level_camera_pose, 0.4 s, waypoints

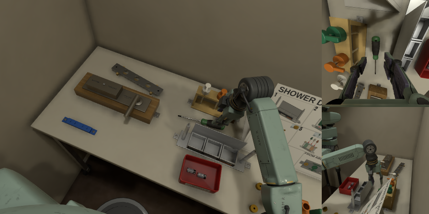R 275 678 383, -5 98 20, -24 18 -95, 46. Base. Camera 797, 6 85 52, 100 -7 0
R569670346495598520476518405046 B500500500

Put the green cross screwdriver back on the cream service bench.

R567653344493598520475518405046
